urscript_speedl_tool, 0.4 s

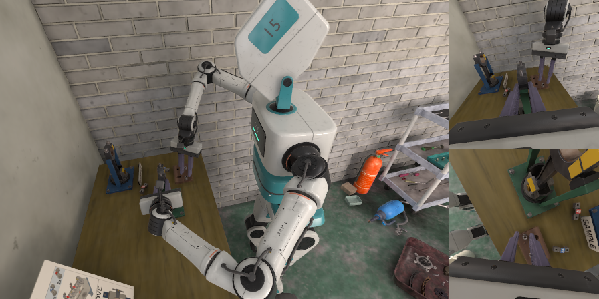R -197 731 786, -12 99 -7, -95 -10 29, 28. L -251 634 620, -23 35 91, 97 0 25, 23. Base. Camera 1648, -1 61 80, 100 2 0

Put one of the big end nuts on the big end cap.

speedl(in_tool([-0.026, 0.024, -0.013, 0.24, -0.18, -0.41]), a=5) # right
rq_move(199) # right
speedl(in_tool([0.000, 0.000, 0.000, 0.00, 0.00, 0.00]), a=5) # left
rq_move(255) # left
set_base([0.000, 0.000, 0.000])
